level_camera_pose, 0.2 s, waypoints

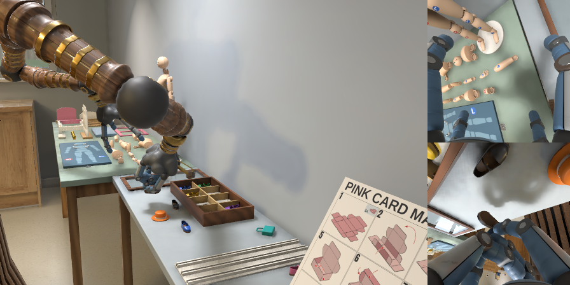R -226 437 1306, -43 85 30, -84 -25 -49, 0, tips 0 35 114, 2 -2 172, 0 -8 139, -18 1 181. L -385 319 1734, 38 78 49, 70 10 -70, 195, tips 0 110 179, 110 0 179, 0 -110 179, -110 0 179. Base. Camera 500, 0 21 98, 100 0 0
R444609576457585530416475451000t500500500i500500500m500500500r500500500 L404580683538578549570510430195t500500500i500500500m500500500r500500500 B500500500

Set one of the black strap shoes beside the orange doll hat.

R444614576457585530416475451000t500499506i490501493m500492488r519499489
